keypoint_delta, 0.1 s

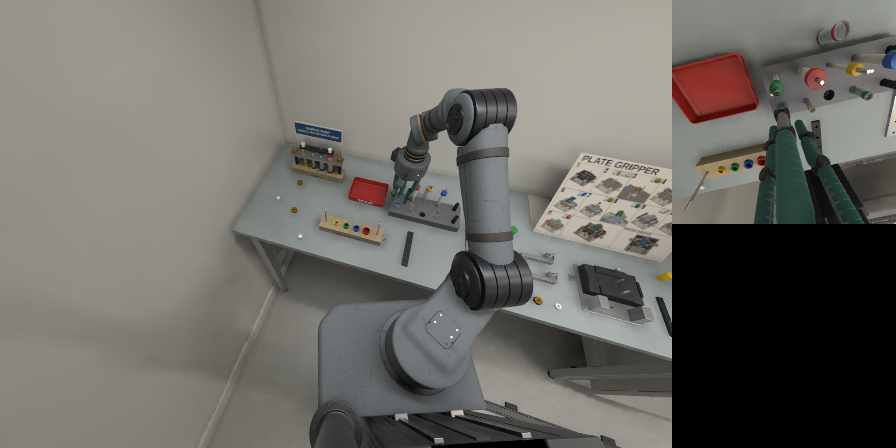R 236 724 579, 0 100 0, 98 0 22, 34. Camera 825, 0 84 54, 100 0 0

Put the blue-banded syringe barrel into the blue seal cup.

R500508500
